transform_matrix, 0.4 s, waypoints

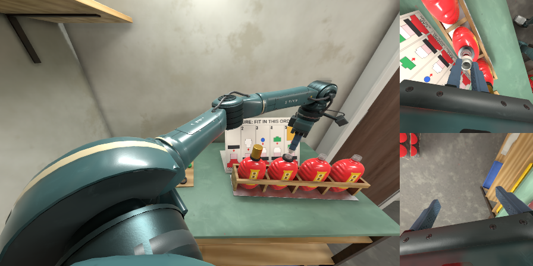R 377 -299 343, 0 0 -100, 0 100 0, 110. L 621 212 264, 0 0 -100, -98 -20 0, 19. Base. Head 56 32. Camera 79 74 588, 47 70 -54, 83 -56 0
right matrix: -1.000 0.002 0.001 0.377 0.002 1.000 -0.001 -0.299 -0.001 -0.001 -1.000 0.343; gripper: 0.110
left matrix: 0.198 -0.980 -0.001 0.621 -0.980 -0.198 0.003 0.212 -0.003 0.000 -1.000 0.264; gripper: 0.019
base: 0.000 0.000 0.000
head: 0.977 0.566

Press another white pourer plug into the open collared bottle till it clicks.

left matrix: 0.198 -0.980 0.001 0.621 -0.980 -0.198 0.003 0.212 -0.003 -0.001 -1.000 0.254; gripper: 0.013
